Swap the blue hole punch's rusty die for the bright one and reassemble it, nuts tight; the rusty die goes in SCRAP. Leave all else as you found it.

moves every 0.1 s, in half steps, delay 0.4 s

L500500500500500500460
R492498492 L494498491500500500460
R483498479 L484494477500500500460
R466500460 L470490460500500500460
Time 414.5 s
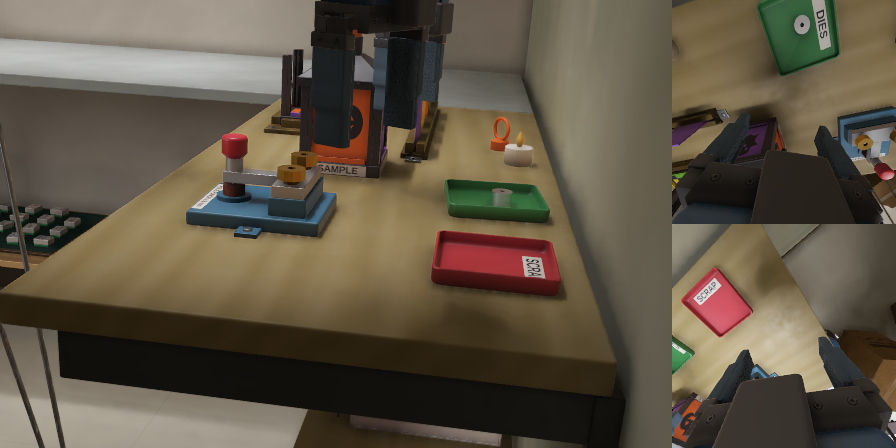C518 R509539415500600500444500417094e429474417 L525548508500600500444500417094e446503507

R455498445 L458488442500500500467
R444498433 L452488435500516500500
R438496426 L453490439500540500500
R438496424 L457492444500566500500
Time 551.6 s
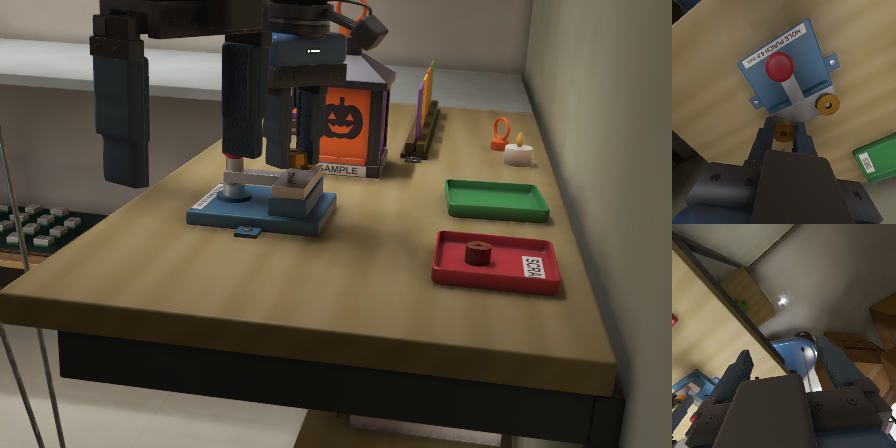C518 R479538377500600500444500417094e404494402 L492557461499600500574500567029e425507503

L500506500
L500500500500500498500
hold
hold
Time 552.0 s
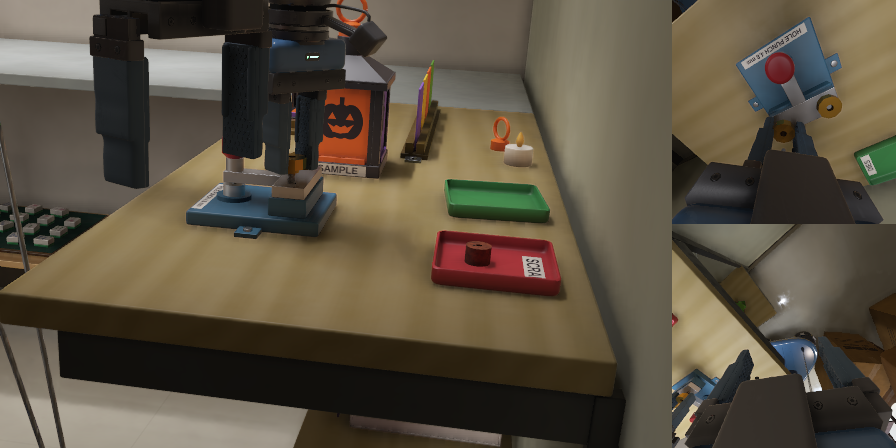C518 R479538377500600500444500417094e404494402 L492559461499600500574500567029e425507503

L500504500
L500510498500508500500
L500506498500546500500
L500502500500586500500
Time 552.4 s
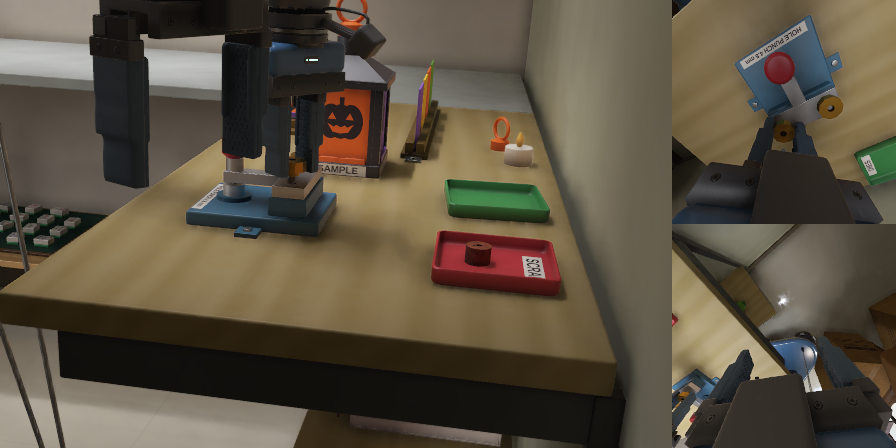C518 R479538377500600500444500417094e404494402 L492559461500600500574500567029e424507504

L500502500500602500500
L500502500500606500500
L500502500500606500500
L500502500500606500500
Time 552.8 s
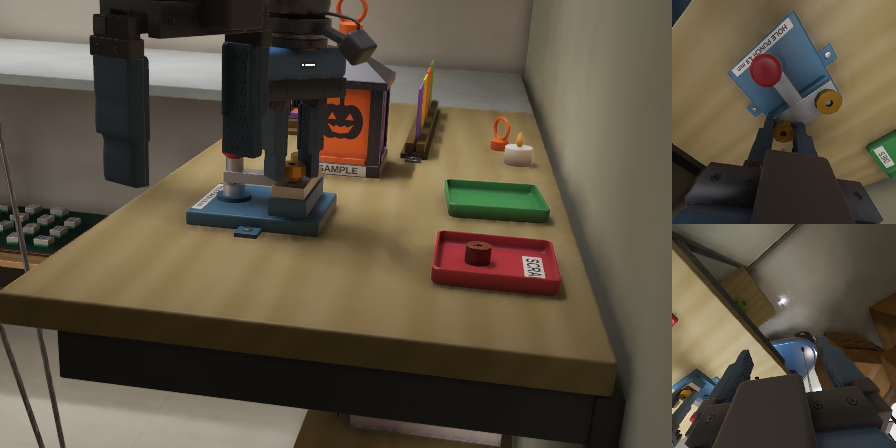C518 R479538378500600500444500417094e404494402 L492560461500600500588500547029e424507504

L500502500500606500500
L500502500500606500500
L500502500500606500500
L500502500500606500500
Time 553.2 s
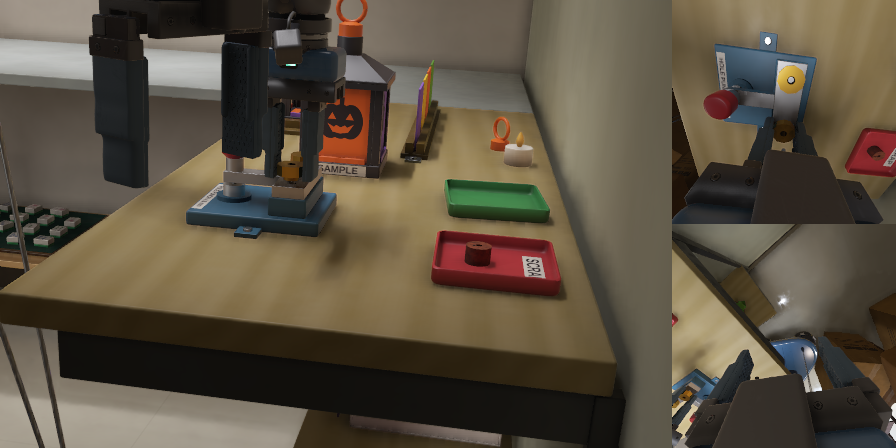C518 R479538377500600500444500417094e404494402 L492560461500600500595500468029e424507503

L500502500500606500500
L500502500500606500500
L500502500500606500500
L500502500500606500500
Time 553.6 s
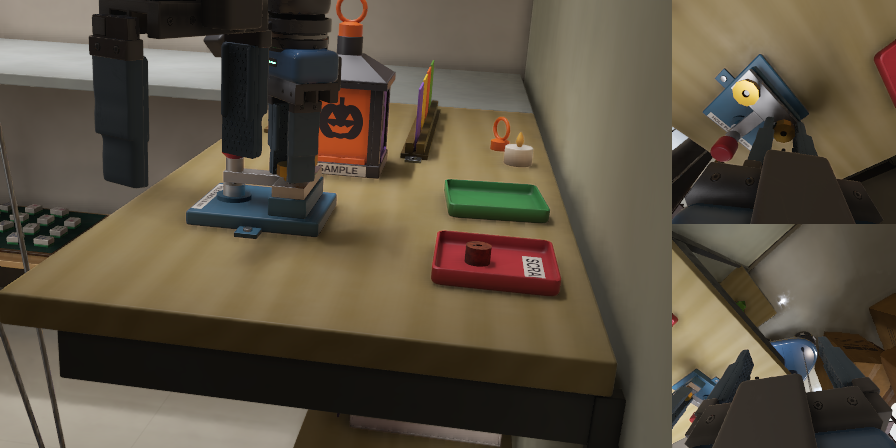C518 R479538377500600500444500417094e404494402 L492560461500600500542500409029e424507503

L500502500500606500500
L500502500500606500500
L500502500500606500500
L500502500500606500500
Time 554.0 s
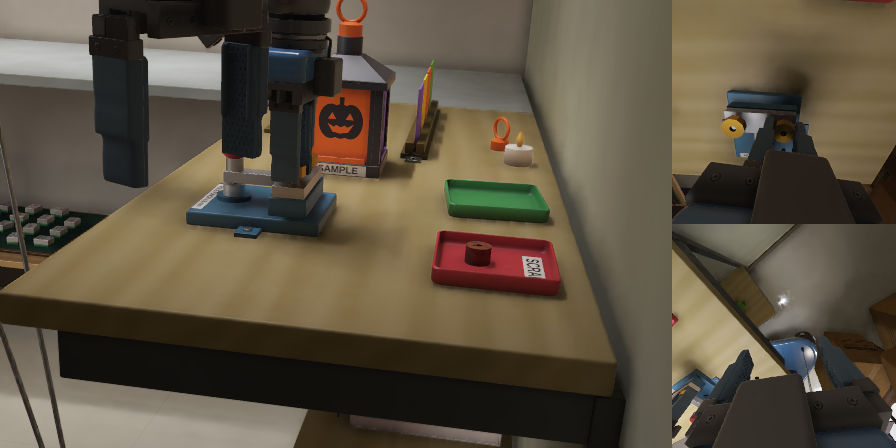C518 R479538377500600500444500417094e404494402 L492560461500600500462500407029e424507504

L500502500500606500500
L500502500500606500500
L500502500500606500500
L500502500500606500500
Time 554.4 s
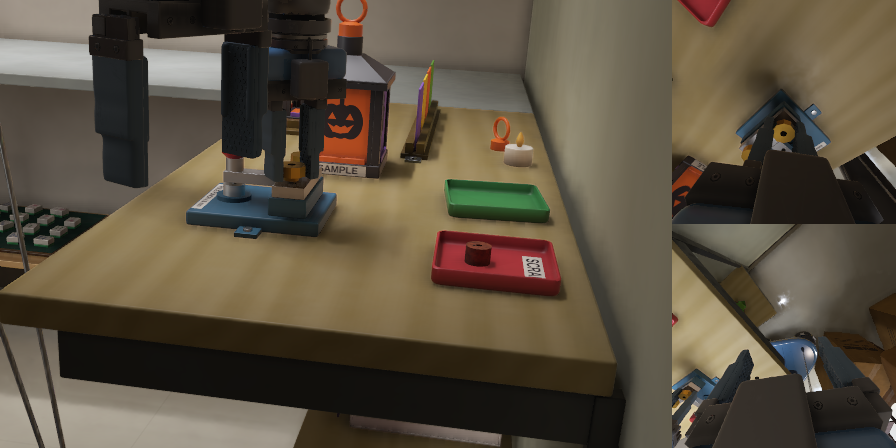C518 R479538377500600500444500417094e404494402 L492560461500600500407500464029e424507504

L500502500500606500500
L500502500500608500500
L500502500500608500500
L500502500500606500500
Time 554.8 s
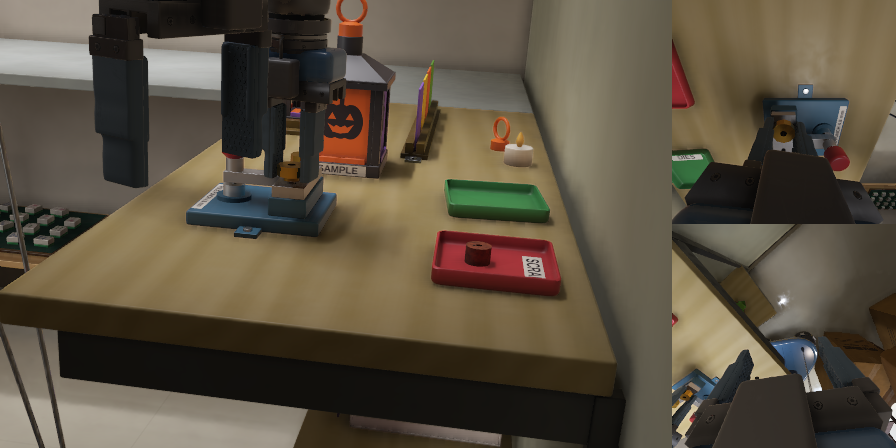C518 R479538377500600500444500417094e404494402 L492560461500600500410500544029e424507504

L500502500500606500500
L500502500500598500510
L500502500500560500508
L500502500500520500500
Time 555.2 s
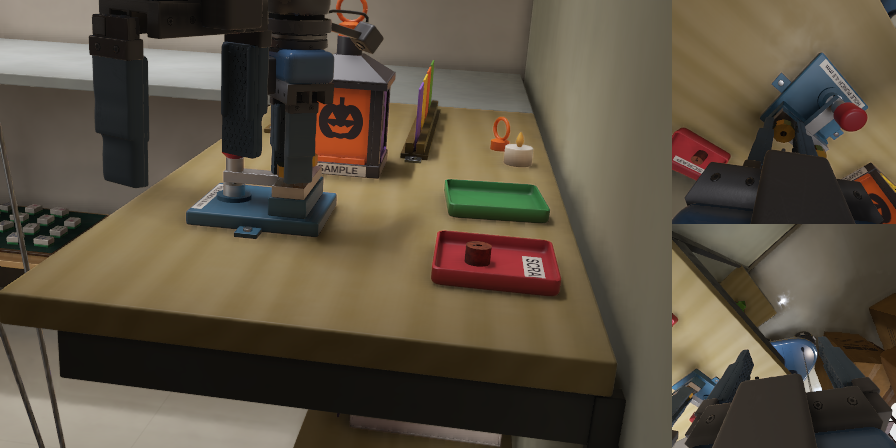C518 R479538377500600500444500417094e404494402 L492560461500600500471500596029e424507504

hold
hold
hold
L500500500500492500500
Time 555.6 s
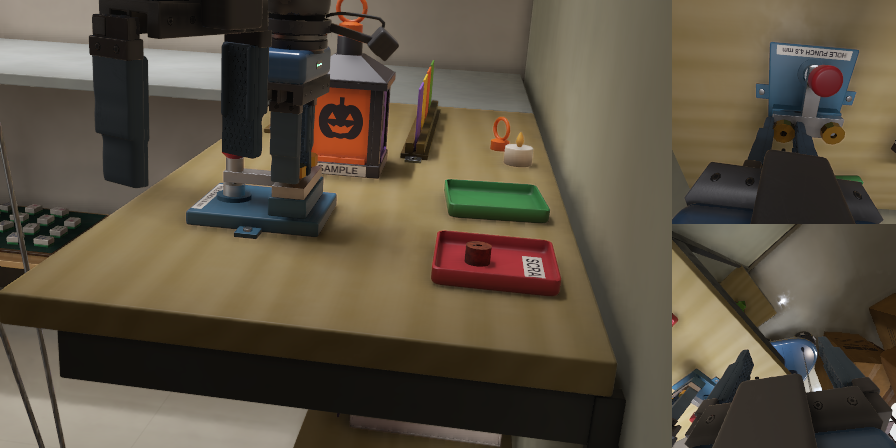C518 R479538377500600500444500417094e404494402 L492560461500600500528500596029e424507504

L500498500500454500500
L500498500500414500500
L500500500500398500500
L500500500500394500500
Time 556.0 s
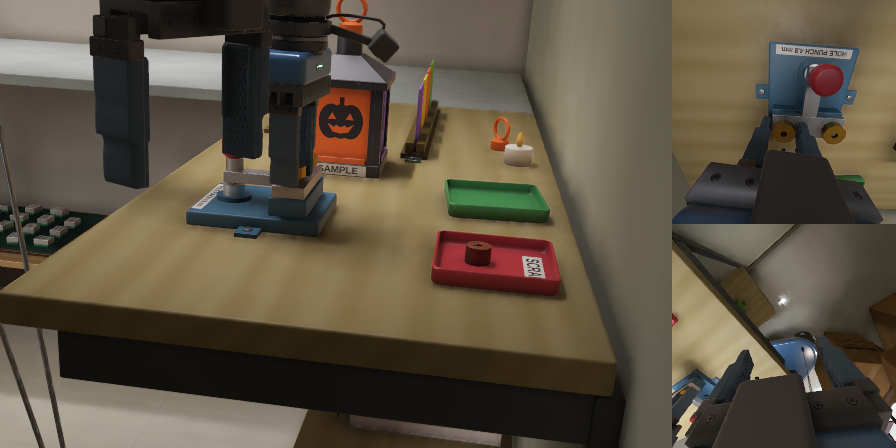C518 R479538377500600500444500417094e404494402 L492561461500600500527500596037e424507504

L500500500500394500500
L498498500500394500500
L498498500500394502500
L500500500500394502500
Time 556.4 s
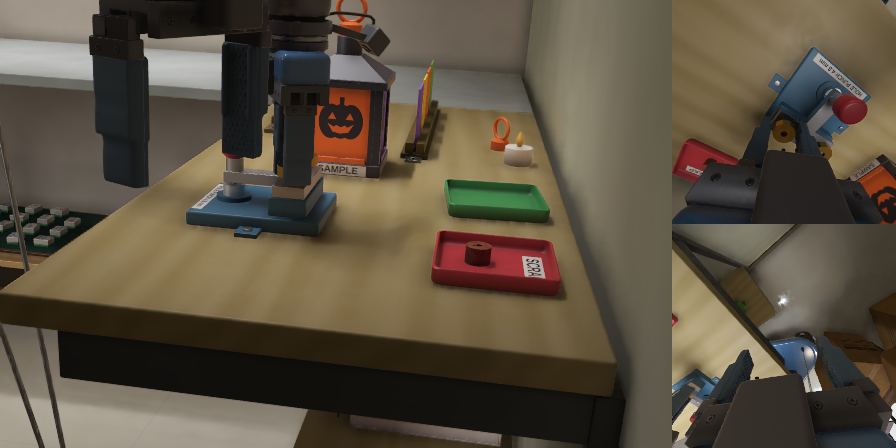C518 R479538377500600500444500417094e404494402 L492561461500600500464500593037e424507504

L500500500500394500500
L500500500500394500500
L500500500500394500500
L500498500500394500500
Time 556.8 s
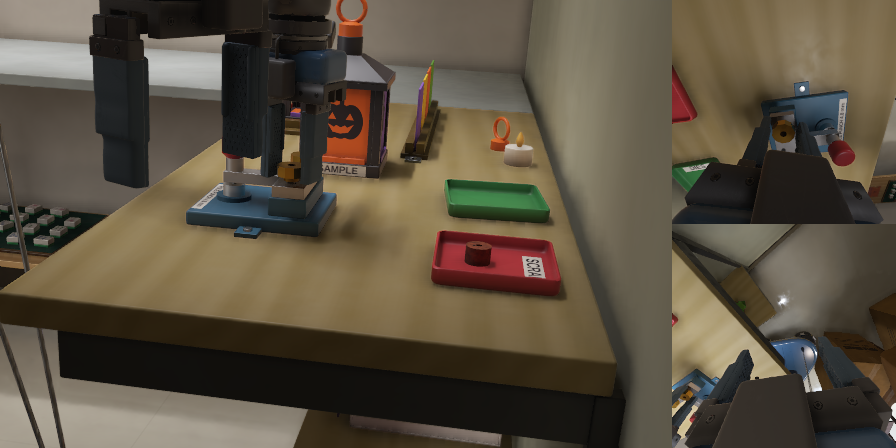C518 R479538377500600500444500417094e404494402 L492561461500600500407500538037e424507504

L500498500500394500500
L500500500500394500500
L500500500500394500500
L498500500500394502500
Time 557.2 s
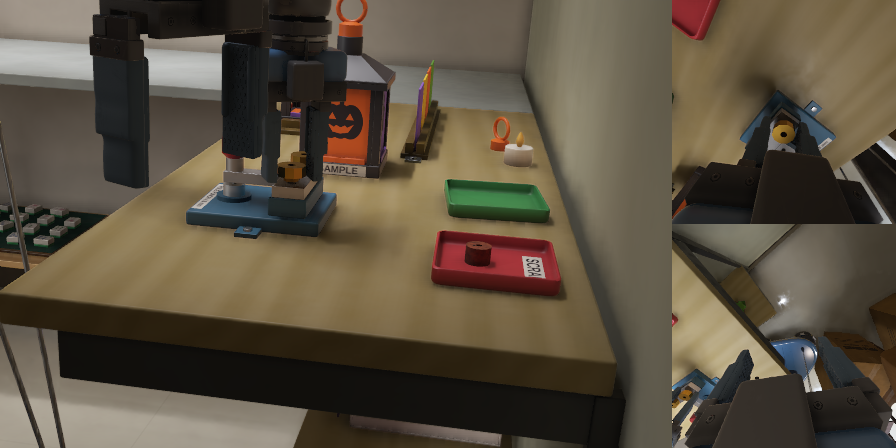C518 R479538377500600500444500417094e404494402 L492561461500600500409500458037e424507504

L498498500500394502500
L500498500500394500500
L500500500500394500500
L500500500500394500500
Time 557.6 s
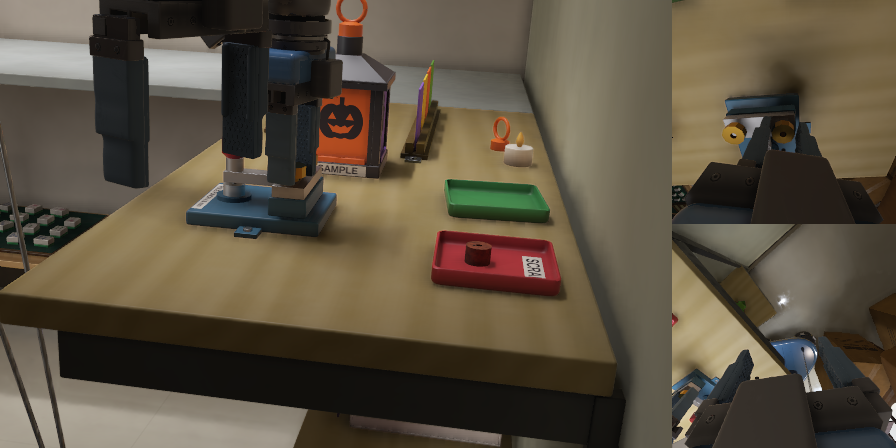C518 R479538377500600500444500417094e404494402 L492561461500600500468500405037e424507504

L500498500500394500500
L500498500500394500500
L500500500500394500500
L500500500500394500500
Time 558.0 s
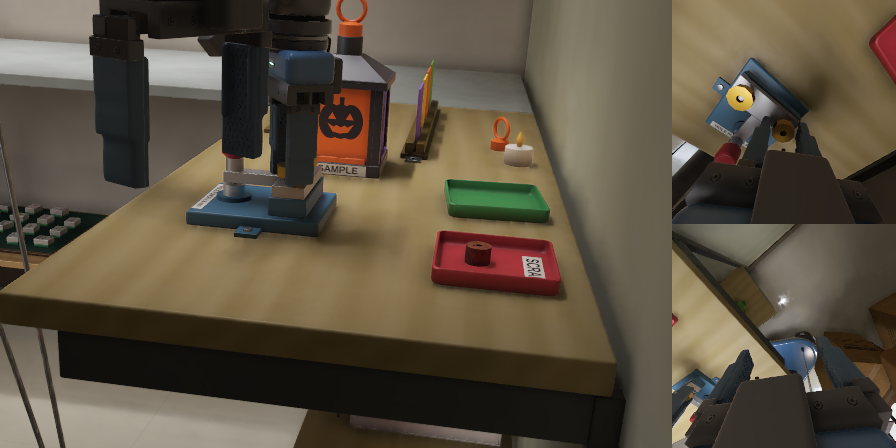C518 R479538377500600500444500417094e404494402 L492561461500600500548500412037e424507504

L500500500500394500500
L500498500500394500500
L500498500500394500500
L500500500500400500500
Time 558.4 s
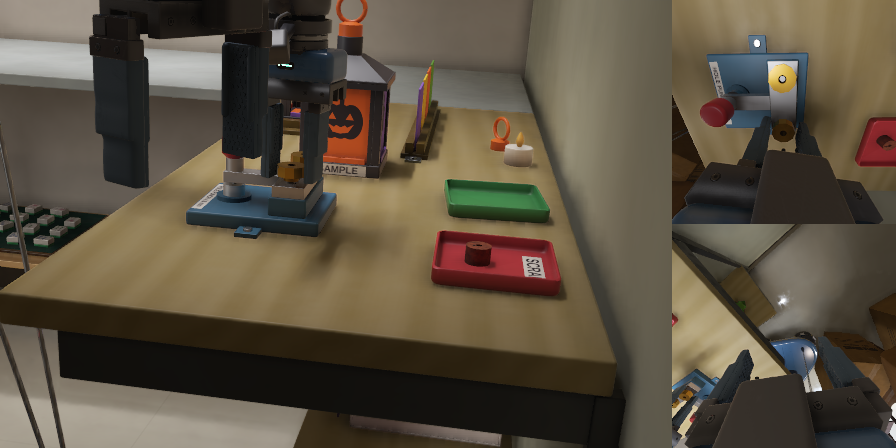C518 R479538377500600500444500417094e404494402 L492560461500600500597500474037e424507503

L498500500500438500500
hold
hold
L500500500500500500489
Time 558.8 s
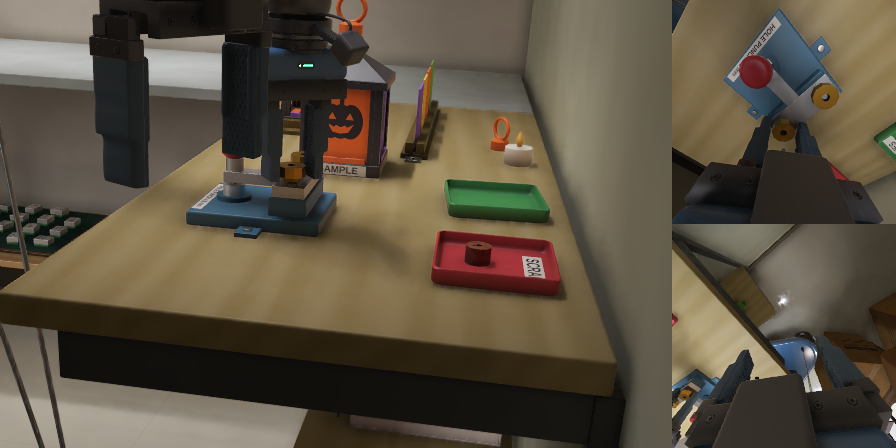C518 R479538377500600500444500417094e404494402 L492560461500600500585500553037e424507503

hold
hold
hold
hold
hold
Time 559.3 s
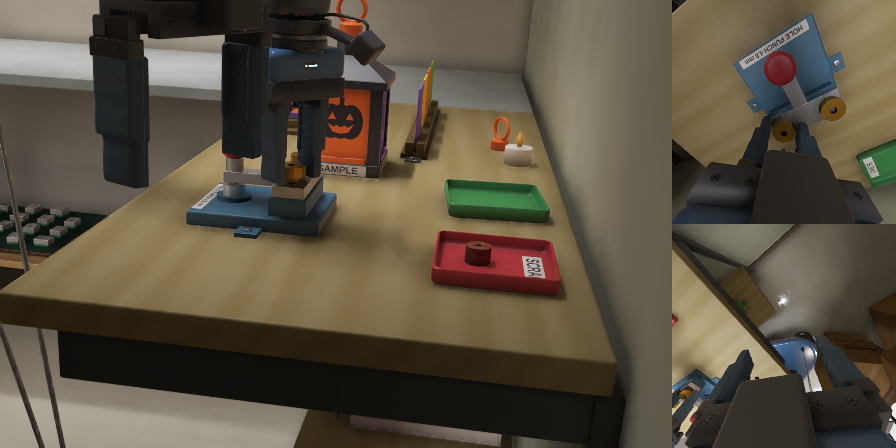C518 R479538377500600500444500417094e404494402 L492560461500600500574500567037e424507504

L500498500500500500495
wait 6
L500498500500546500500
L500498500500594500500
L500498500500608500500
L500498500500608500500
L500498500500608500500
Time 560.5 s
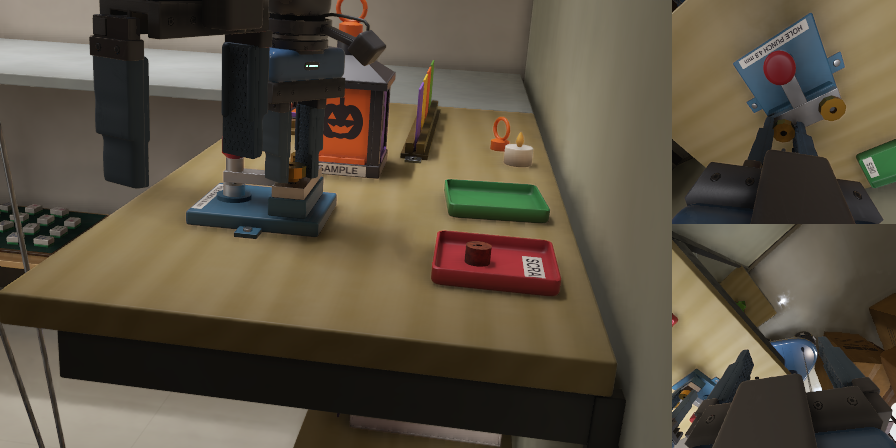C518 R479538377500600500444500417094e404494402 L492560461500600500574500567029e424507504

L500498500500608500500
L500498500500610500500
L500498500500610500500
L500498500500608500500
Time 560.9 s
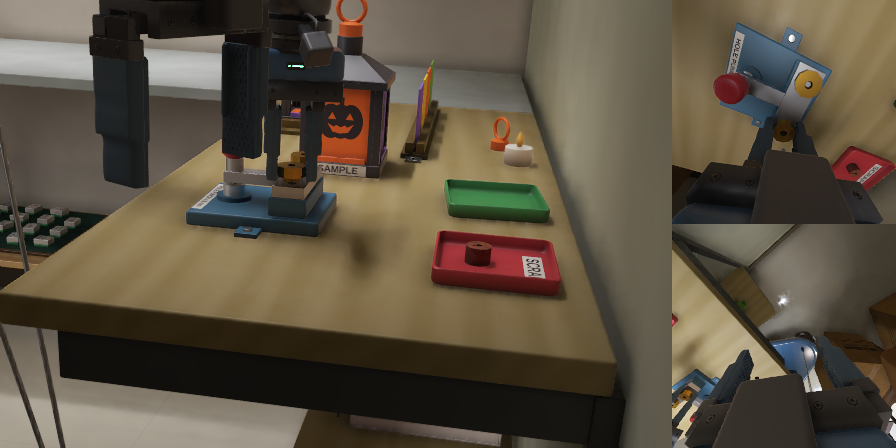C518 R479538377500600500444500417094e404494402 L492560461500600500600500497029e424507503

L500498500500608500500
L502498500500608500500
L502498500498610500500
L502498498498610500500
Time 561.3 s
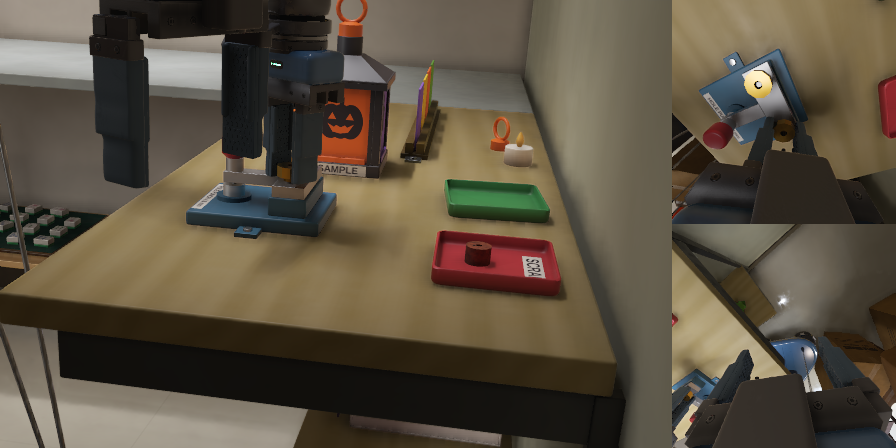C518 R479538377500600500444500417094e404494402 L492560461500600500564500423029e424507503

L502498498500608500500
L502498498498608500500
L502498498498608500500
L502498498498610500500
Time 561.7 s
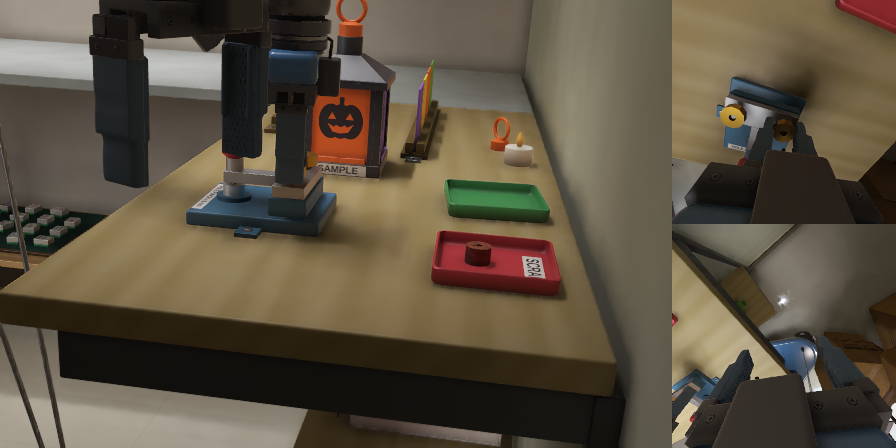C518 R479538377500600500444500417094e404494402 L492561461500600500486500401029e424507504

L500498498498610500500
L500498498498608500500
L500498498498608500500
L500498498498610500500
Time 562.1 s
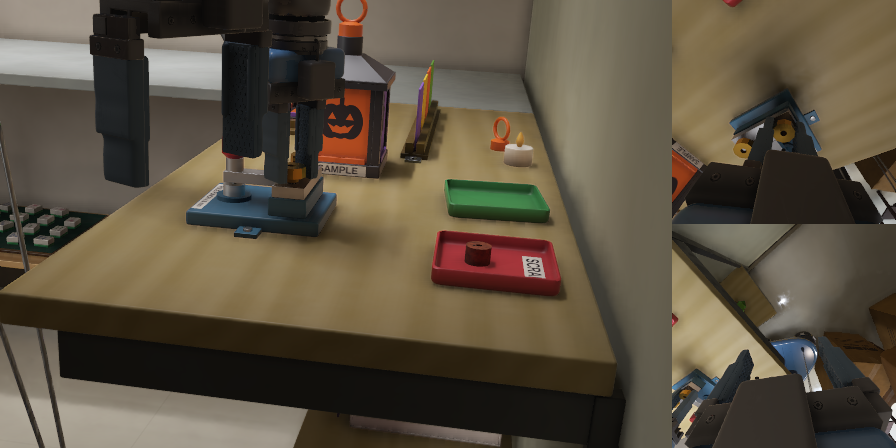C518 R479538378500600500444500417094e404494402 L492561461500600500417500444029e424507504

L500498498500608500500
L500498498500608500500
L500498498500610502500
L500498498500610502500
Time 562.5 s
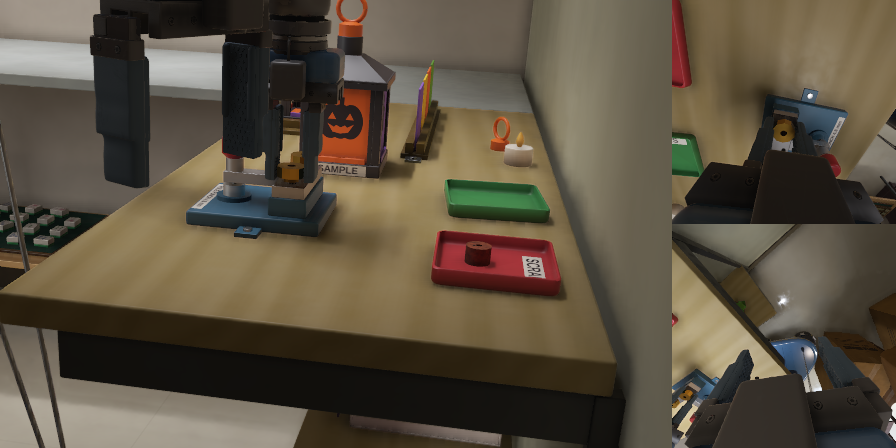C518 R479538378500600500444500417094e404494402 L492561461500600500403500524029e424507504

L500498498500600500510
L500498498500562500508
L500498498500522502500
hold
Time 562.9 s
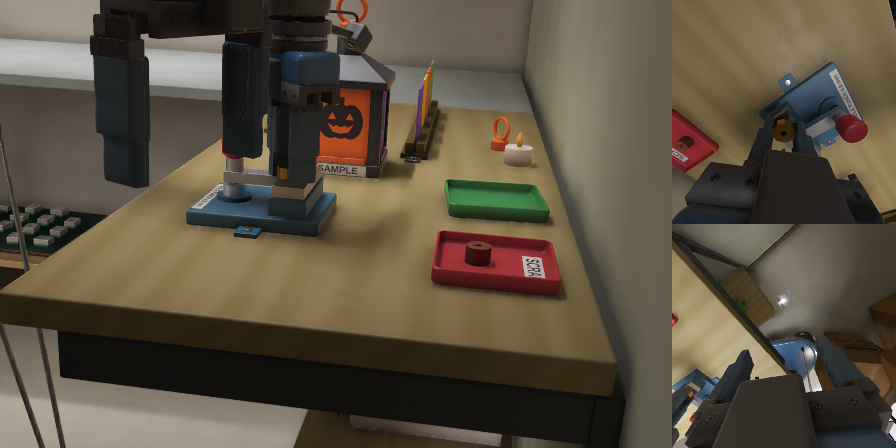C518 R479538378500600500444500417094e404494402 L492561461500600500453500588029e424507504

L498500500500492500500
L498500502500452500500
L498500502500412500500
L500500500500394500500
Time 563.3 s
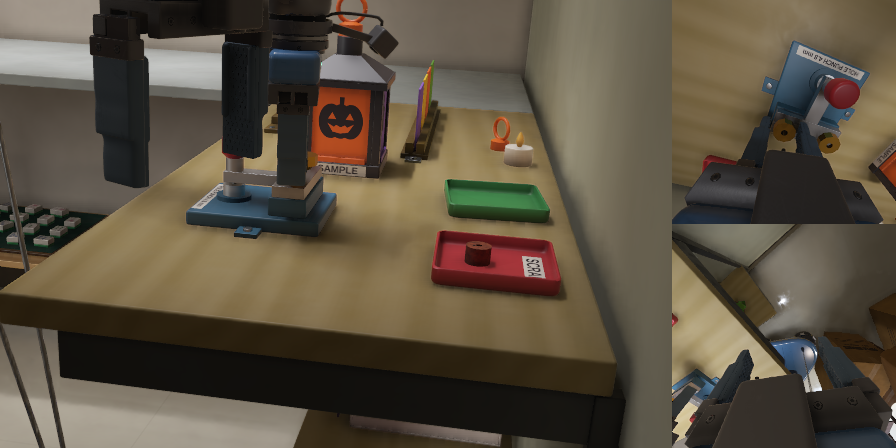C518 R479538377500600500444500417094e404494402 L492560461500600500500500600039e425507503

L500498500500392500500
L500498500500392500500
L500500500500390500500
L500500500500390500500
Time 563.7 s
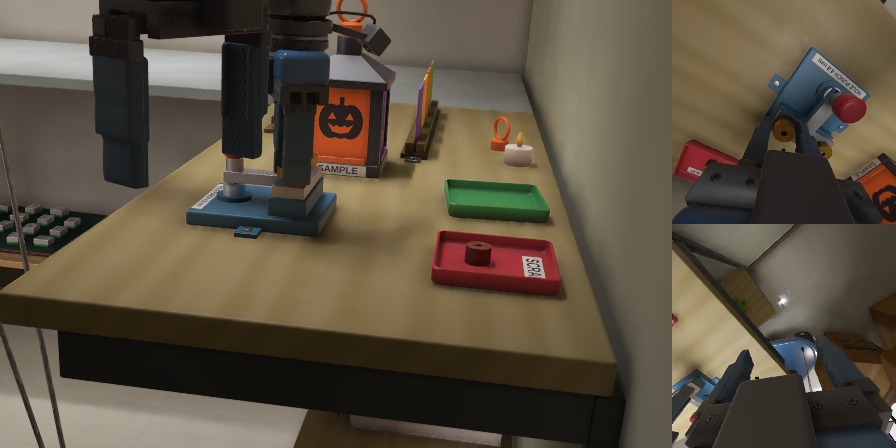C518 R479538377500600500444500417094e404494402 L492561461500600500466500594037e424507503

L498500500500392500500
L498500500500392502500
L500500500500392502500
L500498500500390500500
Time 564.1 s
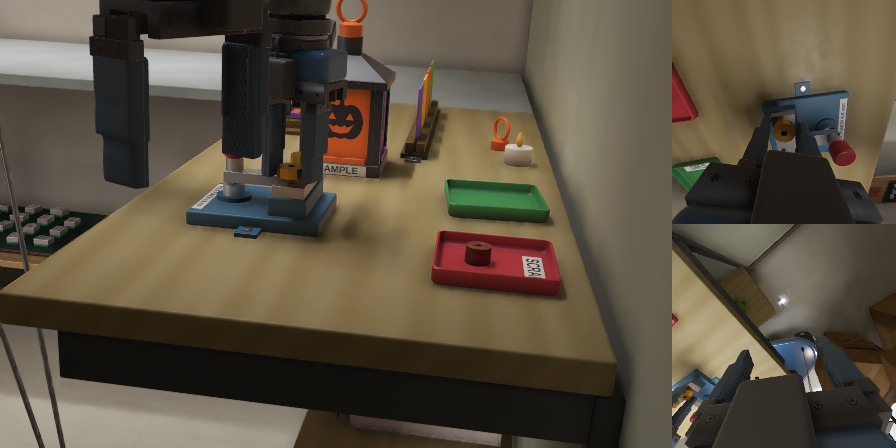C518 R479538377500600500444500417094e404494402 L492560461500600500407500537037e424507504

L500498500500392500500
L500500500500392500500
L500500500500390500500
L500500500500392500500
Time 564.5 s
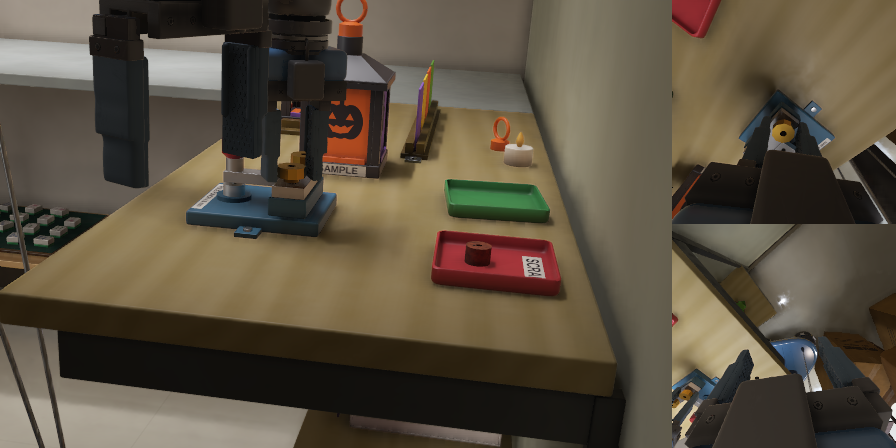C518 R479538377500600500444500417094e404494402 L492561461500600500410500456037e424507503

L500500500500392500500
L500500500500392500500
L498498500500390500500
L498498500500390500500
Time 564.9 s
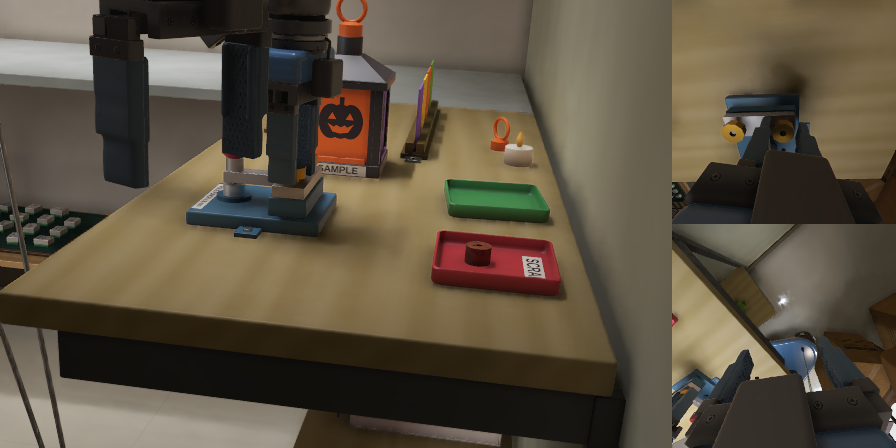C518 R479538377500600500444500417094e404494402 L492560461500600500473500404037e424507504

L500500500500392500500
L500500500500392500500
L500500500500392500500
L500500500500392500500
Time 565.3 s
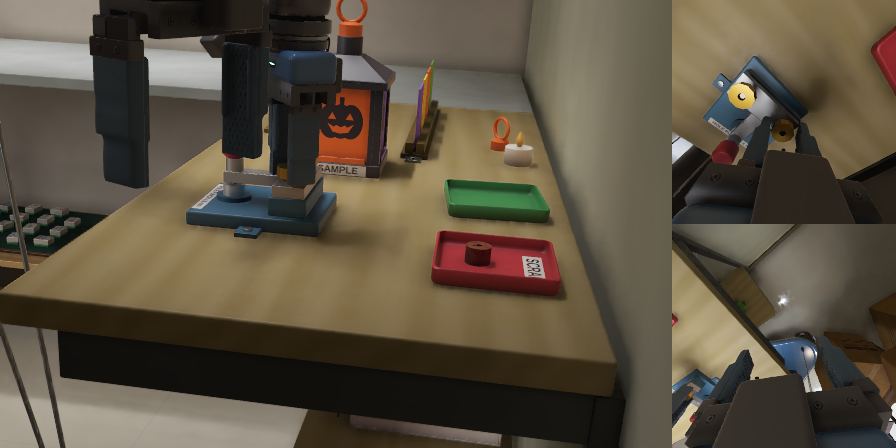C518 R479538377500600500444500417094e404494402 L492560461500600500553500415037e424507504

L500498500500390500500
L500498500500392500500
L500500500500400500500
L500500500500438500500
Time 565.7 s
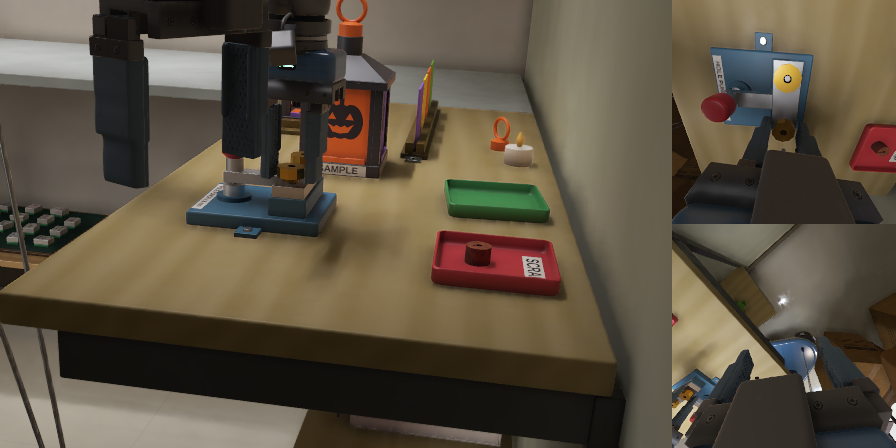C518 R479538377500600500444500417094e404494402 L492561461500600500598500482037e424507503

L500498500500478500500
hold
L500500500500500500489
hold
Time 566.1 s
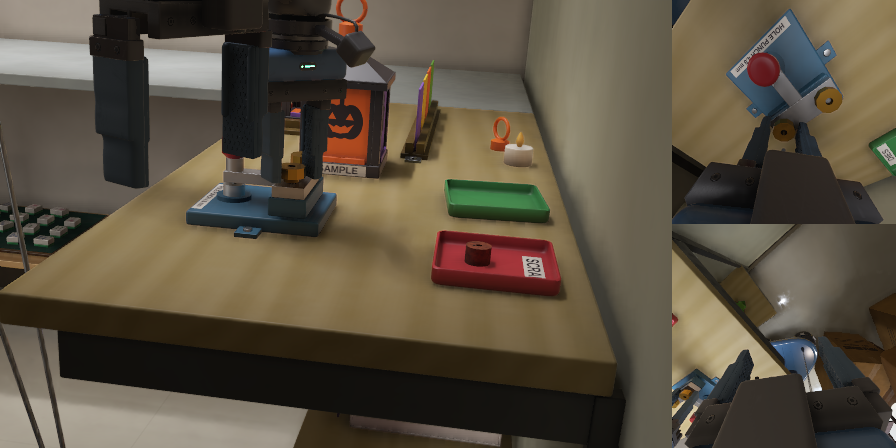C518 R479538377500600500444500417094e404494402 L492561461500600500580500559037e424507503

hold
hold
hold
hold
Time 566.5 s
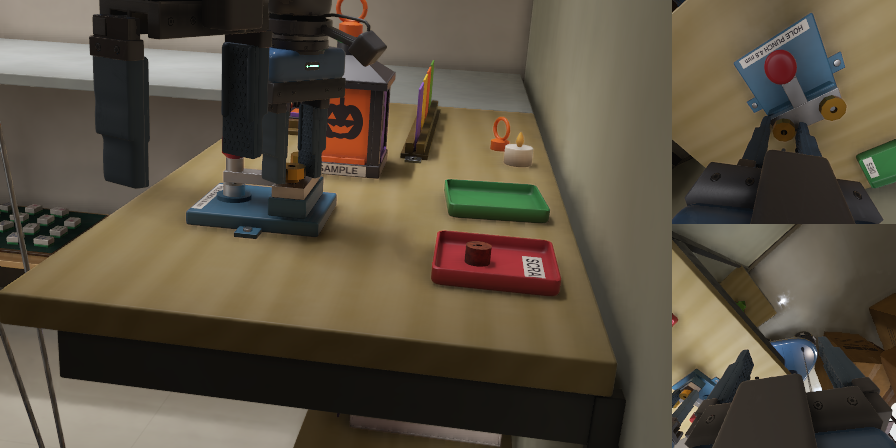C518 R479538377500600500444500417094e404494402 L492560461500600500574500567037e425507503

L498500500500502500496
hold
L498500500500500500500
hold
hold
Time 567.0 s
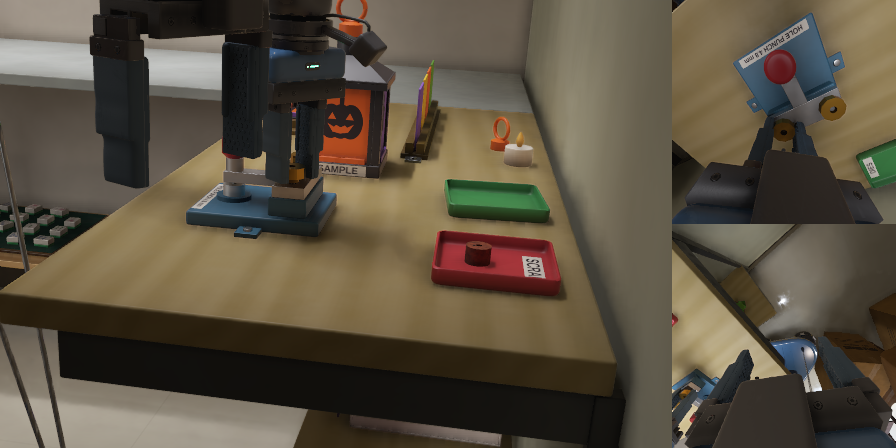C518 R479538377500600500444500417094e404494402 L492560461500600500574500567029e425507503

L498500500500546500500
L498500500500592500500
L498500500500608500500
L500500500500608500500
L500500500500608500500
L500500500500608500500
